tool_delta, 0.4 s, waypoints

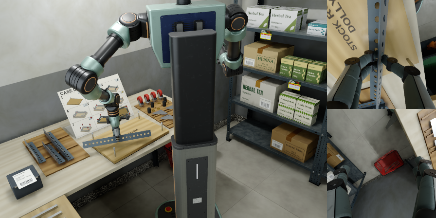R 311 673 1753, 0 100 0, -99 0 -14, 126, tips 0 -75 146, 12 74 147, -12 74 147. L -298 816 1262, 0 100 0, 25 0 -97, 0, tips 0 7 145, 12 -5 146, -12 -6 147. Base. Camera 895, -3 46 89, 100 6 0

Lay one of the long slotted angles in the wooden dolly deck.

R499499501500500500500 L585502455500499450501t500481490i500518491m500518491 B500500500
